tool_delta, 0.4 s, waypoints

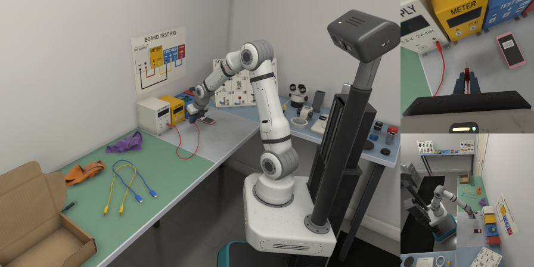R -26 720 1332, -26 90 34, 80 0 61, 10. Base. Camera 800, 1 51 86, 100 -2 0

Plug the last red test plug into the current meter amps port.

R548501543513500471490 B500500500
